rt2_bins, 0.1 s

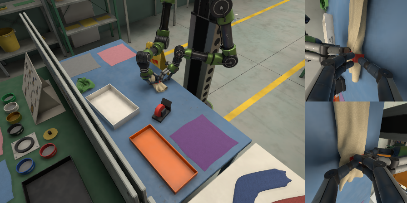R 418 54 38, -58 15 -80, -81 -2 59, 0, tips 0 -2 143, 12 3 146, -12 3 146. L 368 62 32, 82 -7 -57, -57 5 -82, 8, tips 0 13 145, 12 -12 147, -12 -12 146. Base. Camera 1062 915 944, -40 -57 -72, -80 60 -3

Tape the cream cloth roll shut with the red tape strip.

0 128 128 128 128 128 128 255 128 128 128 128 128 128 128 128 128 129 128 127 128 128 128 239 128 128 128 128 128 128 128 128 128 128 128 128
